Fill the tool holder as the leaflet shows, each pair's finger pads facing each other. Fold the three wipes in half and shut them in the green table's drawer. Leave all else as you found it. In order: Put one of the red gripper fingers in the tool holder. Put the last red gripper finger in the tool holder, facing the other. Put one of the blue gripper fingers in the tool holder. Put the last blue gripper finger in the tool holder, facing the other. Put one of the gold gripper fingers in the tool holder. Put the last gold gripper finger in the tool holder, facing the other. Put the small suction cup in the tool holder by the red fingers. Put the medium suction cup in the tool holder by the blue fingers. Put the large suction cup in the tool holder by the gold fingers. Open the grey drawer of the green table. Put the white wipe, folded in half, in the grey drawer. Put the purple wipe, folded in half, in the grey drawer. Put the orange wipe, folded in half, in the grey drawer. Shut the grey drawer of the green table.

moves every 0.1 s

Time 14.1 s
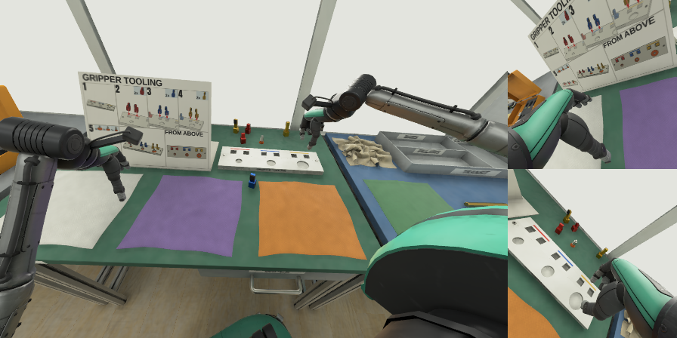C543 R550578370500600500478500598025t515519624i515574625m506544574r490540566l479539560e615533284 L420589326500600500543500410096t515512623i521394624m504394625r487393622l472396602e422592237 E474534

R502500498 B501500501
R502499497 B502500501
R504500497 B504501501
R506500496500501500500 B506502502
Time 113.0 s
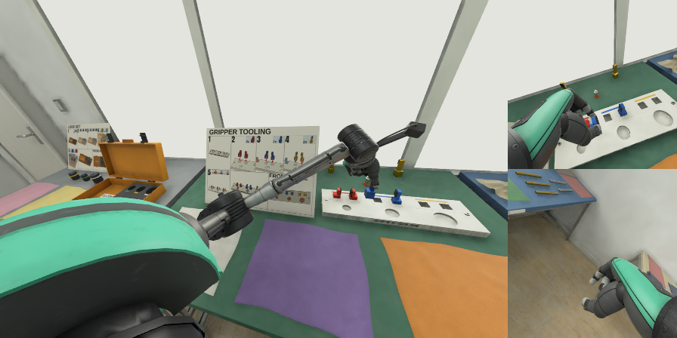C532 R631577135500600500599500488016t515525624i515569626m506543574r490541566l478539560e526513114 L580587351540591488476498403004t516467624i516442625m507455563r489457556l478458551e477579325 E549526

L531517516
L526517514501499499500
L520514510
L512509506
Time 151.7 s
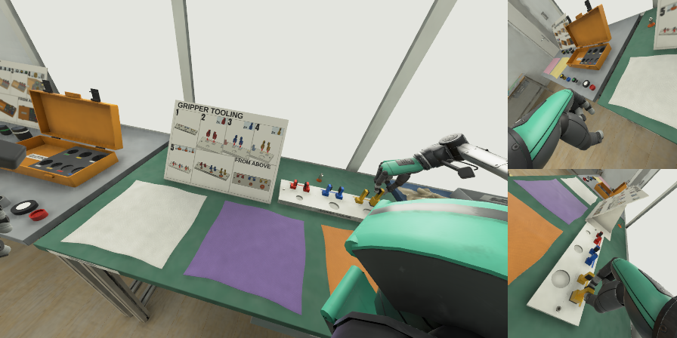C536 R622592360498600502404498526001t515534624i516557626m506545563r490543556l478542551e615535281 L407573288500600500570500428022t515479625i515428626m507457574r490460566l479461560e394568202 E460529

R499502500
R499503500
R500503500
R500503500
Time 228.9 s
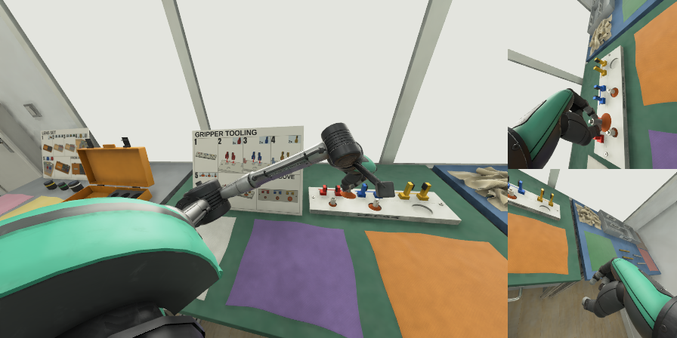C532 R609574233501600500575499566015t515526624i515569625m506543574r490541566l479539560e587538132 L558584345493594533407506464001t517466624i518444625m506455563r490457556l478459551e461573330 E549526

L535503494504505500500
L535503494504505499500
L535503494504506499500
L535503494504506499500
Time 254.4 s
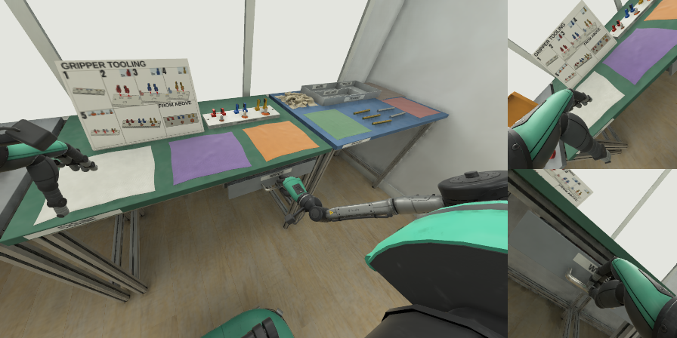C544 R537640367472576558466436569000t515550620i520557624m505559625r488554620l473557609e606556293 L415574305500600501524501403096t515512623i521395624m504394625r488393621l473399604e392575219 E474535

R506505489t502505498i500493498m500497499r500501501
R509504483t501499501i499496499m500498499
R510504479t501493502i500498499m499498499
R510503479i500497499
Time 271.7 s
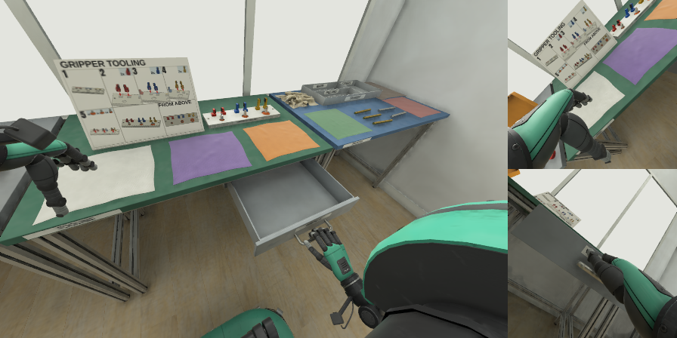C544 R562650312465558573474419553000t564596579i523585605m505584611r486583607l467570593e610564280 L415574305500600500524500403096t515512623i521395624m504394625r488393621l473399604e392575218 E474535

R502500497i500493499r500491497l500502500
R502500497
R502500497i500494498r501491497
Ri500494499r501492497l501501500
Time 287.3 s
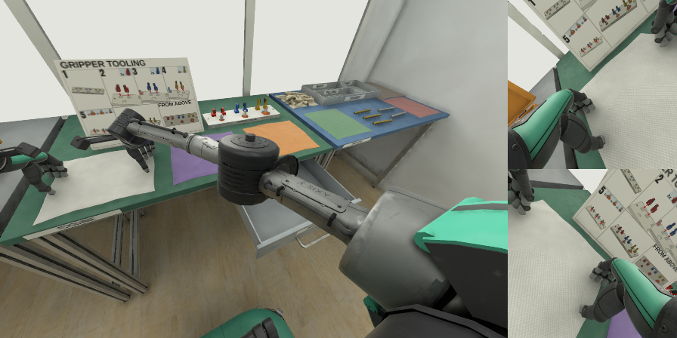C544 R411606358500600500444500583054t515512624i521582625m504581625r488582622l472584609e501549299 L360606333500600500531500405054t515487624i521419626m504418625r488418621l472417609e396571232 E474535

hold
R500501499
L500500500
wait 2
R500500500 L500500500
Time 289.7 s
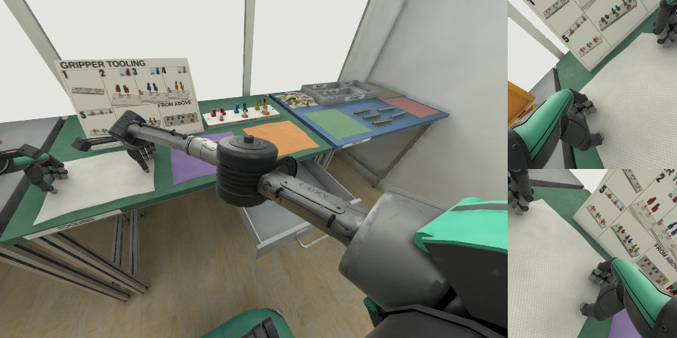C544 R411607358500600500444500583041t515517625i521575626m504573625r488572622l472575609e500550298 L360607334500600501531501405038t515479624i521428626m504425626r488427622l472425609e396571233 E474535

Rt500504500i500497500m500499500r500496500l500496500 L500502499t500497500i500506500m500506500r500505500l500504500
Rt501516497i500491498m500497499r500497500l500496500 Lt500497500i500503500m500501500r500503500l500503500
Rt502527492i500486496m500494498r500497500l500496500 Lt500497499i500504499m500503499r500505500l500505500
Rt503530491i500484496m500491498 Lt501485496i500509497m500506498r500506500l500506500
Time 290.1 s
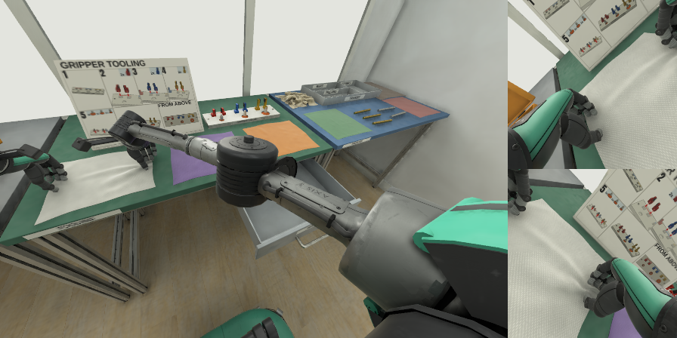C544 R411607358500600500444501583022t516530623i521566624m504569624r488568622l472570609e500550298 L360607334500600501531501405030t515475624i521433626m504427626r488432622l472430610e396571233 E474535

Ri500489497m500492498r500496500l500496500 Lt502476492i500514496m500510497l500505500
Rt501508498i499493499m500494499r500495500l500496500 Lt502478493i500512497r500503500
Rt500501501i499496500m500496500r500495500l500496500 Lt501488496i500506498m500506499r500502500l500502500
Rt499497502i500498500r500496500l500496500 Lt498518506i500488503m500497502r500496500l500495500
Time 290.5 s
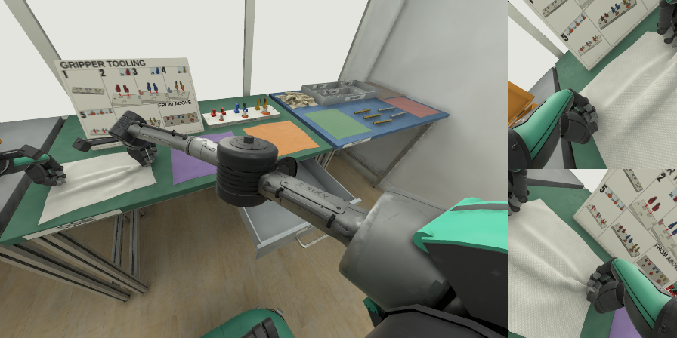C544 R411607358500600500444500583003t516543620i520560624m504563624r488562622l472564609e500550298 L360608333500600500531500405000t516455618i521444622m504437623r488437622l472435610e396572232 E474535

Rt499495502i500498500m500498500r500496500l500496500 Lm500495503r500495500
Rt499494503i500499501m500499501 Lt499517505m500494503
Rt499493503i500500501 Li500494502m500495503
R500500500t500494502r500498500l501498500 L500500500t500504501m500495502
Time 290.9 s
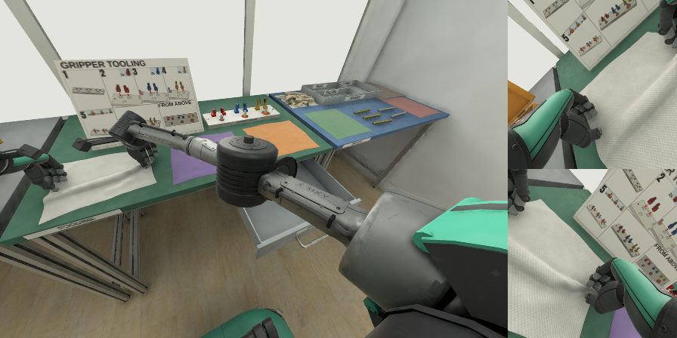C544 R411607358500600500444500583009t515536623i521560625m504562625r488559622l472561609e500550298 L360607333500600500531500405024t515472624i521433625m504434625r488432622l472430610e396571233 E474535

Rt500498501i500499500m500499500r500498500l500498500 Lt500503501i500497501
Rr500498500l500498500 Lt500501500
Lm500496501
Rm500499500r500499500
Rl500499500 Li500499500
Rt500499500r500499500 L500502501t500505500i500493499m500491501r500494500l500495500
Lt500511500i500486499m500483500r500489500l500489500
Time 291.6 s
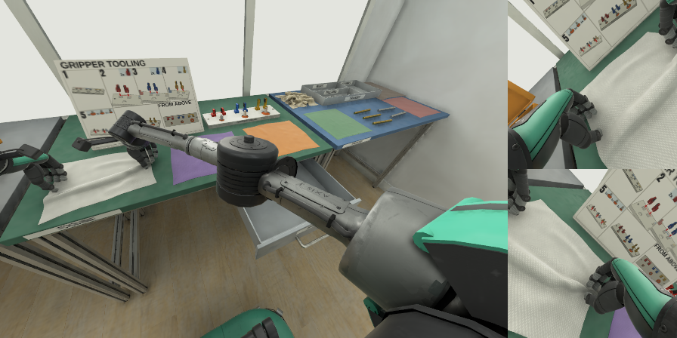C544 R411607358500600500444500583010t515535623i521559625m504561625r488556622l472558609e500550298 L360607333500600500531500405031t515476624i521429625m504431625r488429622l472427610e396571232 E474535

Rt500498500 L500503501t500515500i500480499m500477500r500487500l501487500
Ri500501500 Lt500515500m500478499r500490500l501490499
Rt500498501 L500502501t500512499i500497500m500483499
Lt501509500i500504501
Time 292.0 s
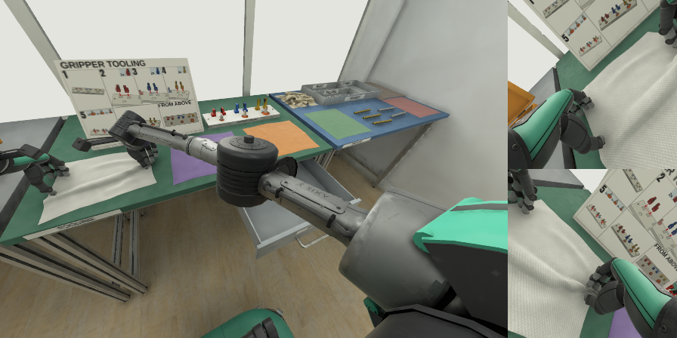C544 R411607358500600500444500583011t515534623i521560625m504561625r488556622l472558609e500550298 L360608334500600500531500405063t514489624i521414625m504408624r488417622l473415609e396571233 E474535

Ri500500501 Lt501507500m500496501
Lt501491500i500504500m500501501
Lt501477498i500509500m500508501l500501500
Rm500499500r500499500l501499500 Lt502467495i500514499m500511500
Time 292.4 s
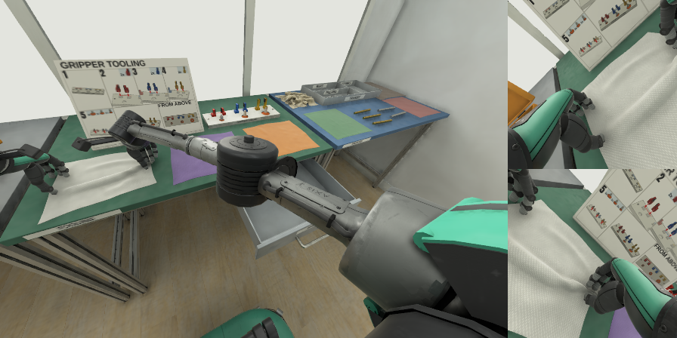C544 R411607358500600500444500583011t515534624i521560625m504561625r488556622l472558609e500550298 L360608334500600501531501405058t515485624i521418625m504407625r488417622l473415609e396571233 E474535

Lt502471494i500513499m500512500r500501500
Lt501486496i500510498m500511499r500505500l500504500
Lt498526504i500490501m500507501r500499500l500499500
Li500488501r500499500
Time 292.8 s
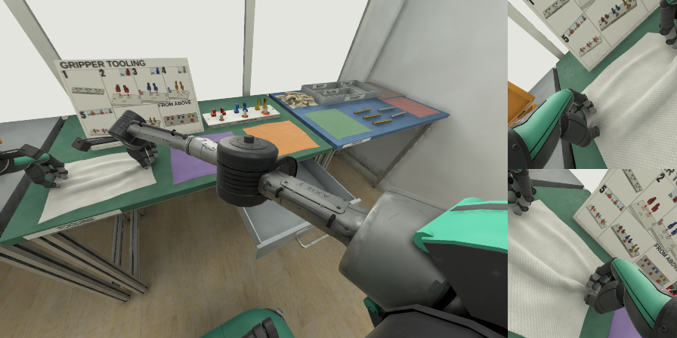C544 R411607358500600500444500583011t515534624i521560625m504560625r488555622l473557609e500550298 L360607334500600501531501405037t516472623i521424625m504416625r488419622l473417609e396571233 E474535

Lm500504501r500497500
Lm500505500
hold
Lt500502500
hold
L500503498500500500500m500505500
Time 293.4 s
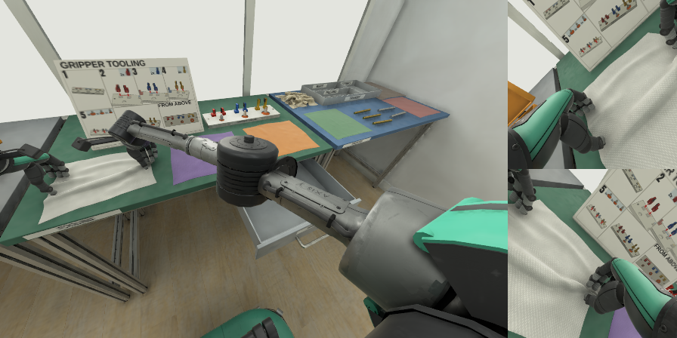C544 R411607358500600500444500583011t515534624i521560625m504560625r488555622l473557609e500550298 L360607334500600501531501405056t515489624i521418625m504417626r488417622l473415609e396571233 E474535

L500503498502500500500
Lm500505499
Lm500501499
Ri500499500m500499500 L500504500500500500500m500498500
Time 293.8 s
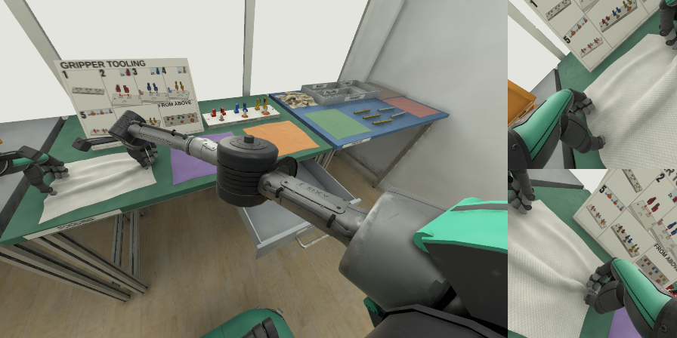C544 R411607358500600500444500583011t515534624i521560626m504560625r488555622l473557609e500550298 L360607334500600503531503405053t515488624i521418625m504422625r488417622l473415609e396572232 E474535

Lt500503500m500496500
hold
Rt499500500r500499500l500499500 L500503499m500498500
L500501499t500503500
L500498500
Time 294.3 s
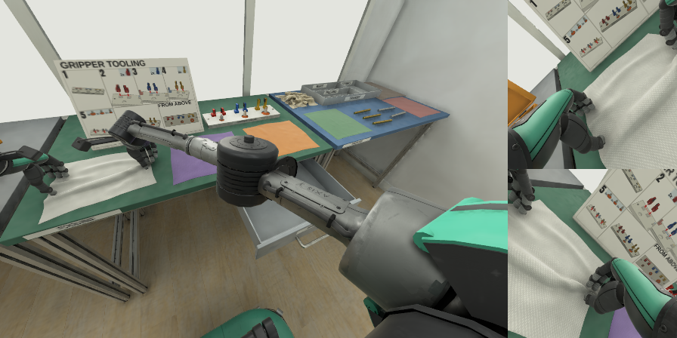C544 R411607358500600500444500583010t515534624i521559626m504559625r488554622l473556609e500550298 L360607334500600502531502405055t515488624i521418625m504418625r488417622l473415609e396572231 E474535

L500495500t500504500
L501494499
L503496496t500499500
L503501495t500498500
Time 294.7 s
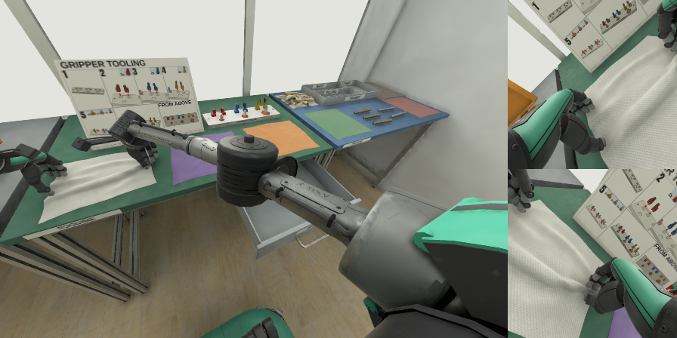C544 R411607358500600500444500583010t515534624i521559626m504559625r488554622l473556609e500550298 L360606333500600503531503405058t515491624i521418625m504418625r488417622l473415609e396572230 E474535

L502505497
L501507500
L500505501
L500504500
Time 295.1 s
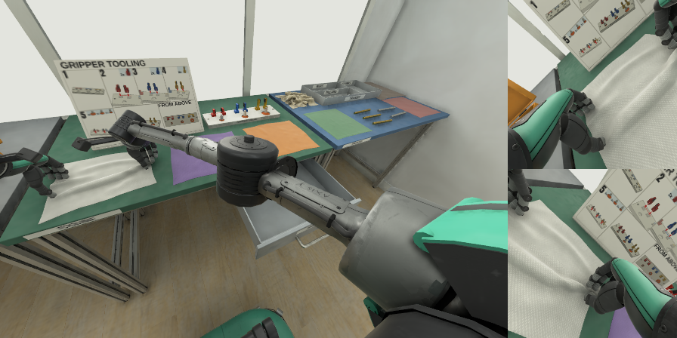C544 R411607358500600500444500583010t515534624i521559626m504559625r488554622l473556609e500550298 L361607332500600503531503405057t515490624i521418625m504418625r488417622l473415609e396573229 E474535

Lt500498500
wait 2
Rt501503499i500497499m500499500 Lt501495500i500503500m500503500r500503500l500505500
Rt501512497i500493498m500496499 Lt501494500i500505500m500505500r500505500l500506500
Rt502521493i500488496m500494498 Li500505500r500505500l500506500
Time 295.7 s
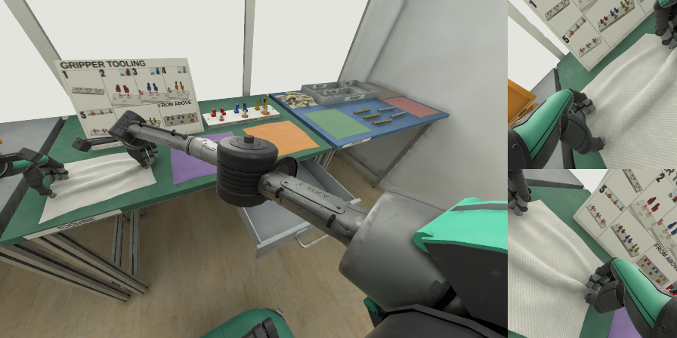C544 R411607358500600500444500583003t516539623i521557625m504558625r488554622l473556609e500550299 L361607332500600502531502405053t514489624i521421625m504421625r488421622l473420609e396573230 E474535

Rt503525489i499486494m500493497 Li500505500m500505500r500505500l500506500
Ri499487495m500493497r500499500l500499500 Li500505500m500505500r500505500l500506500
Rt502521490r500498500 Li500505500m500505500r500505500l500506500
Lt500499500i500505500m500505500r500505500l500505500
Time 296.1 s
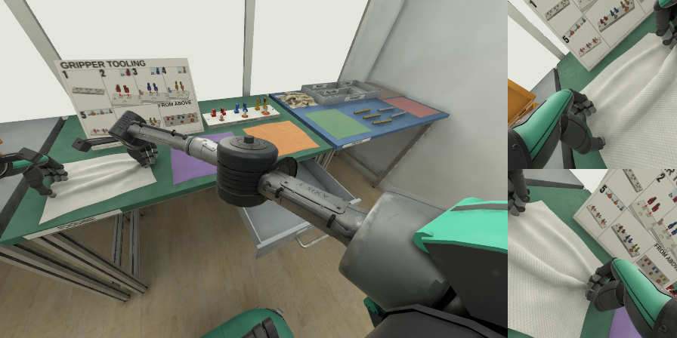C544 R411607358500600500444500583000t516541622i520556625m504557624r488553622l473555609e500550299 L361607332500600502531502405047t515489624i521427625m504427625r488426622l473427609e396573230 E474535

Rt503521490i500486494m501493497l500499500 Li500505500m500505500r500505500l500505500
Rt503522490m501492497r500499500l500499500 Li500505500m500505500r500505500l500505500
Li500505500m500505500r500505500l500505500
Rl500499500 Li500505500m500505500r500505500l500505500
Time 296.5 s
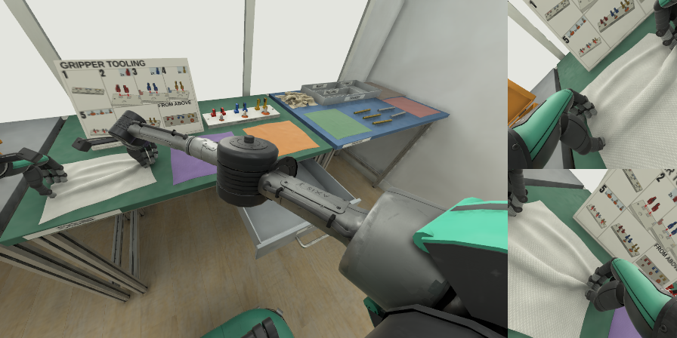C544 R411607358500600500444500583000t516541623i521556625m504557625r488552622l473554609e500550298 L361607332500600503531503405043t514490624i521433625m504431625r488432622l472433609e396573230 E474535

Li500505500m500505500r500505500l500504500
Li500505500m500505500r500505500l500504500
Li500505500m500506500r500505500l500504500
Li500505500r500505500l500504500
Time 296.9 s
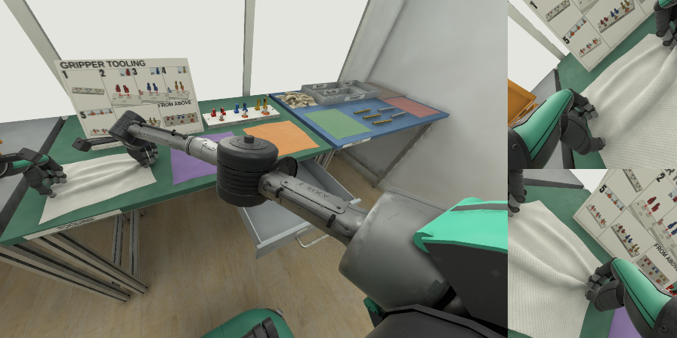C544 R411607358500600500444500583000t516541623i522556625m504557625r488551622l473553609e500550298 L361607332499600503531503405038t514490624i521439625m504435626r488439622l472439609e396573229 E474535

Li500505500m500501499r500505500l500504500
Li500505500r500505500l500504500
Li500506500r500505500l500504500
Li500506500r500506500l500504500
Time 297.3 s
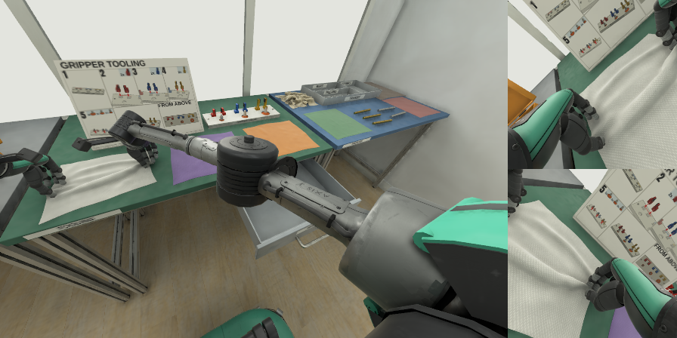C544 R411607358500600500444500583000t516541623i522556625m504557625r488551622l473553609e500550298 L361607332499600503531503405035t514489624i521444626m504435625r488445622l472444609e396573229 E474535

Li500507499r500506500l500505500
Li500508498r500506500l500505500
Lt501488500i500506498m500501500r500499500l501500500
Lt502477497i499509496m500504499
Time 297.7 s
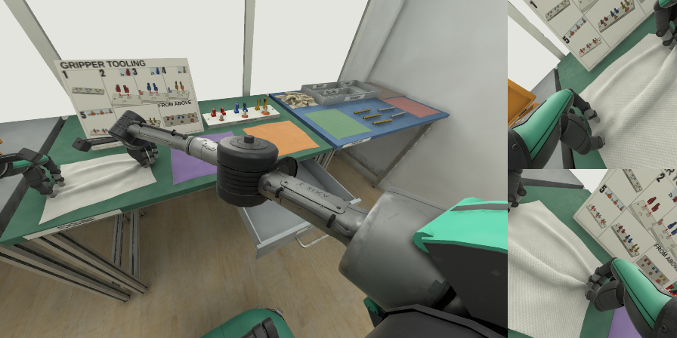C544 R411607358500600500444500583000t516541623i522556625m504557625r488551622l473553609e500550299 L361607332500600503531503405029t514487624i521452625m504436625r488449622l472447609e396573229 E474535

Lt503467493i499512494m500507497r500498500
Lt503465491i499513494m500509497r500501500l500501500
Lt502477493i498510496m500507498r500504500l500503500
Lt502480494i498512495m500505500l500504500
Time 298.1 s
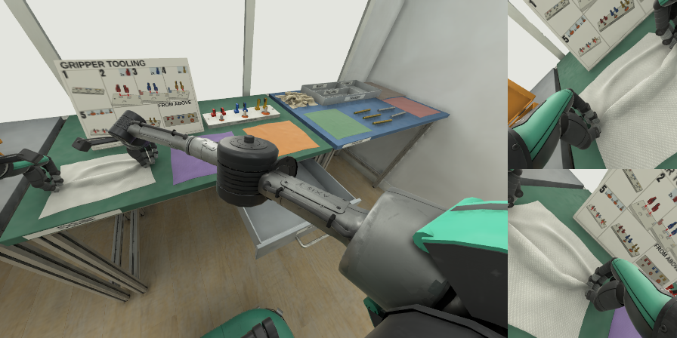C544 R411607358500600500444500583000t516541623i522556625m504556625r488551622l473553609e500550298 L361608332500600503531503405003t515468622i521455624m504445622r488450622l473448609e396574229 E474535

Lt502478493m500505500r500504500l500504500
Lt503478493m500505500
Lt503477492m500505500
Lm500504499
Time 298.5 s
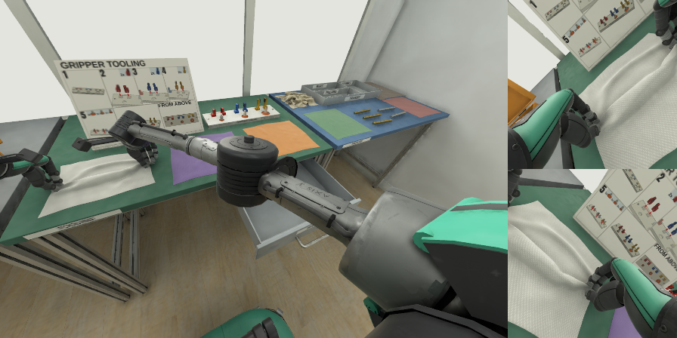C544 R411607358500600500444500583000t516541623i522556625m504556625r488551622l473553609e500550299 L361608332500600503531503405000t515467623i520455624m504451622r488453622l472451609e396574229 E474535

Lt503477491
Lt503476491i499514493m500502499
hold
hold
Lm501502500
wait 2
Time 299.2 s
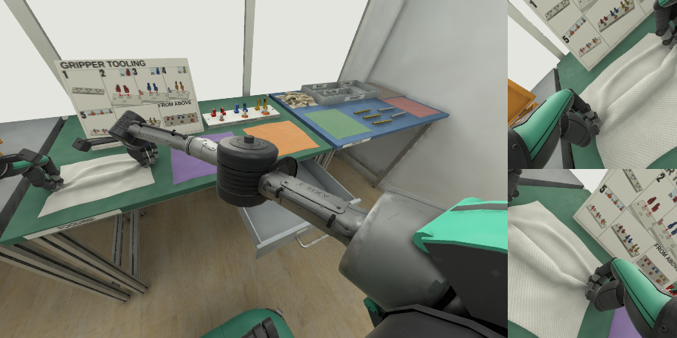C544 R411607358500600500444500583000t516541623i522556625m504556625r488551622l473553609e500550299 L361608332500600503531503405000t515466623i521454624m505452622r488453622l472451609e396574229 E474535

Lt503476491m500502499
hold
hold
hold
Lm500503499
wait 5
R499502501
hold
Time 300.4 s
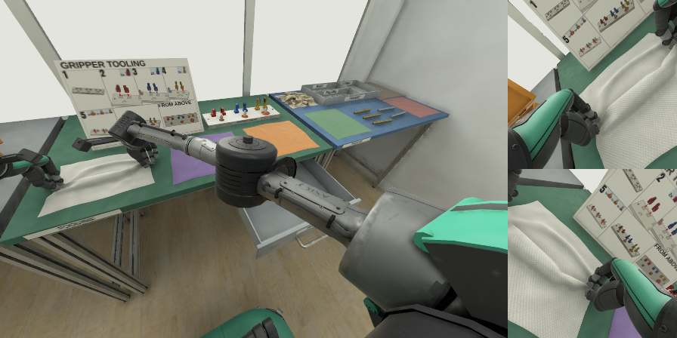C544 R411607358500600500444500583000t516541623i522556625m504556625r488551622l473553609e500550298 L361608332500600503531503405000t515465623i521453624m504453623r488453622l472451609e396574229 E474535

Ri498485495
hold
hold
Rt503523489i500485494m500492497r500499500l500499500
Rt503524489 L499502501t502482493i498509496m500498500r499495501l499496501
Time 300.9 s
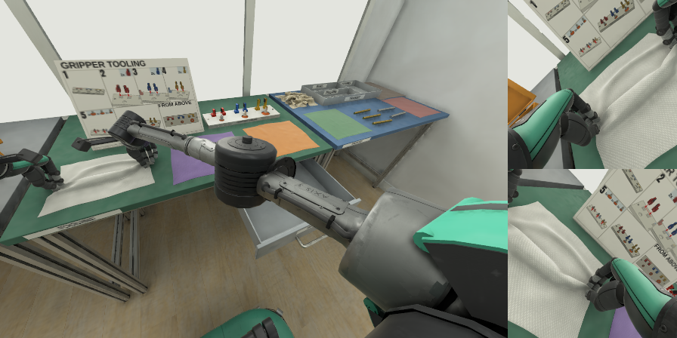C544 R411607358500600500444500583000t516541623i520556625m504556625r488551622l472553609e500550298 L361608332500600503531503405000t515465623i521453625m504453623r488453622l472451609e396574229 E474535

L499501501t500500499i500489502m500484503r498481502l496483503
Rr500499500 L500499501499500500500t500520502i500472503m500473503r499464502l499469502
L500498501t500527502i501464501m500470502r500467500l501469500
L500497501499500500500t500526501i500465498r502481498l502480498
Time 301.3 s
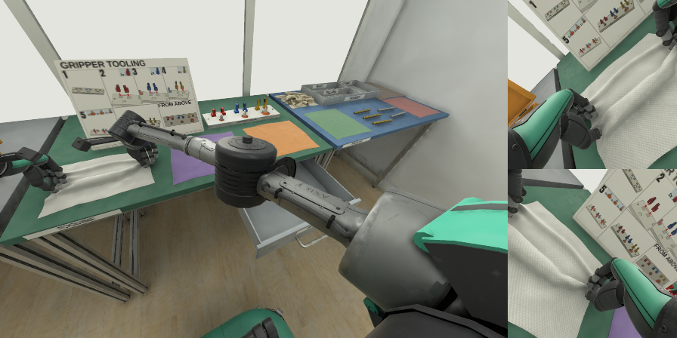C544 R411607358500600500444500583000t516540623i521555625m504556625r488550622l472552609e500550298 L361607332500600502531502405035t515479625i521431627m504428626r486422624l470423612e396573230 E474535

L499496501t500513499i499475495m500486499r501492497l502490498
L499496501t500504499i500493498l501495498
L499497502t500501500i500502501r500498499l501497499
L499497502m500499500
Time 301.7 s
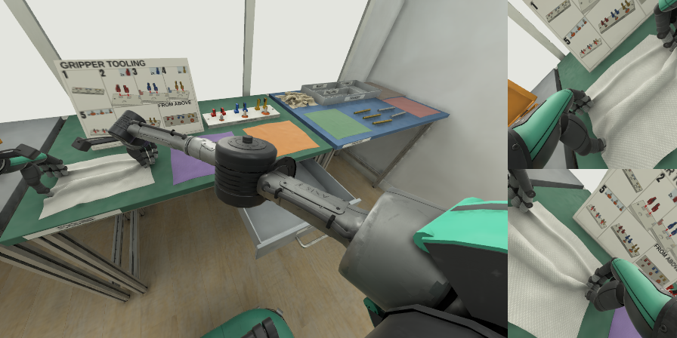C544 R411607358500600500444500583000t516540623i521555625m504556625r488550622l472552609e500550298 L361605332500600501531501405064t515492624i521411624m504415625r487414622l472413609e396572231 E474535

L499497502i500504501
L500496502
L500496502t500499500
L499497502
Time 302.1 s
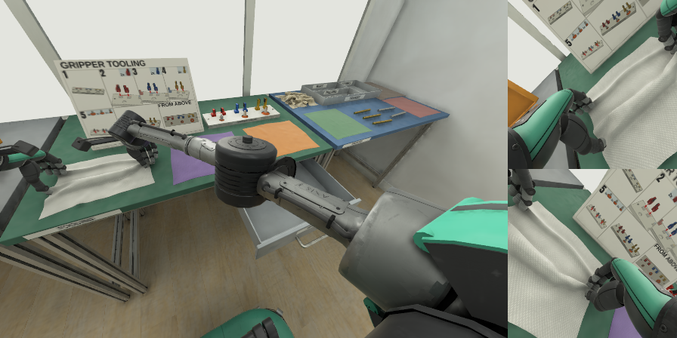C544 R411607358500600500444500583000t516540623i521555625m504556625r488550622l472552609e500550298 L361604333500600501531501405063t515492624i521415625m504415625r487414621l472412609e395571231 E474535

L499499502
hold
hold
L500500500
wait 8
L500501501t500499500i500501500m500501500r500505500l500504500
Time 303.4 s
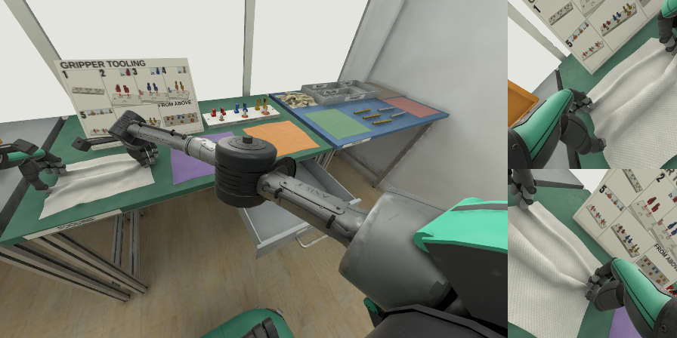C544 R411607358500600500444500583000t516540623i521555625m504556625r488550622l472552609e500550298 L360603333500600501531501405062t515492624i521415625m504415625r487414621l472412609e396571232 E474535

L501503501t500491500i500505500m500502500
L501505500t500497500i500503500r500502500l500501500
L501506500t500495500i500503500m500502500r500501500l500501500
L501506500t501486499i500508500m500506500
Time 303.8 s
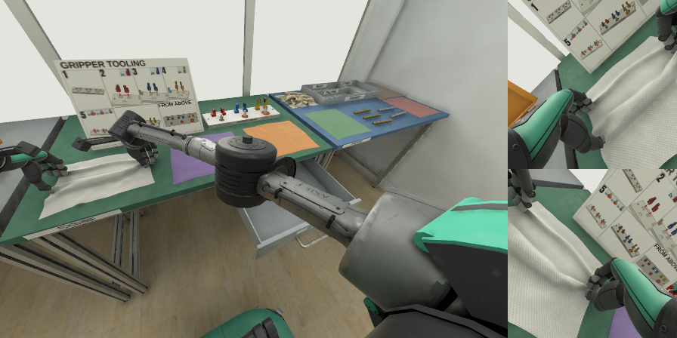C544 R411607358500600500444500583000t516540623i521555625m504556625r488550622l472552609e500550298 L361605333500600501531501405055t515487624i521418625m504416625r487418621l472415609e396572232 E474535

L500506501t500499500i500501500m500501500r500502500l500503500
L500506501t500504500m500501500r500501500l500501500
L500506500
L500506500l500499500
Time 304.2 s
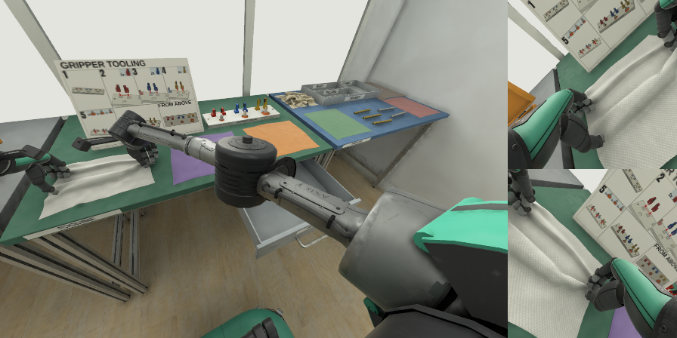C544 R411607358500600500444500583000t516540623i521555625m504556625r488550622l472552609e500550298 L361607334500600502531502405050t515485624i521420625m504419625r487419621l472418609e396573232 E474535

L499505500
hold
hold
hold
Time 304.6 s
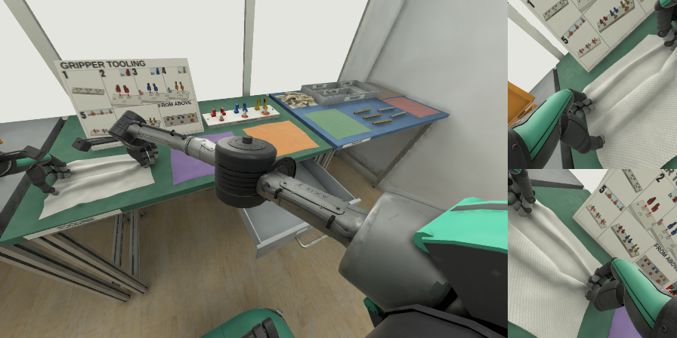C544 R411607358500600500444500583000t516541623i521555625m504556625r488550622l472552609e499550298 L361608334499600502531502405052t515486624i521419625m504419625r487419621l472417609e396573232 E474535

Lt500502501
Lm499500501
hold
Lt500503500
Lt500503500m500499500
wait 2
Lt500501500i500501500m500501500r500501500
Lt500496500i500505500m500505500r500505500l500504500
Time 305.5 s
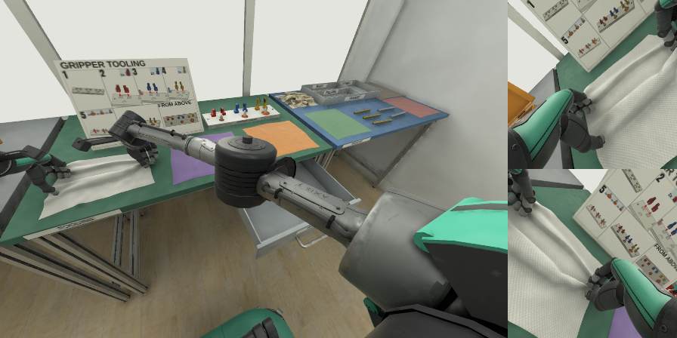C544 R411607358500600500444500583000t516541623i521555625m504556625r488550622l472552609e499550298 L361607334500600502531502405052t515486624i521420625m504420625r487419621l472417609e396573232 E474535

hold
Lt500495500i500505500m500505500r500505500l500504500
Li500505500m500505500r500505500l500504500
Lm500505500r500505500l501504500
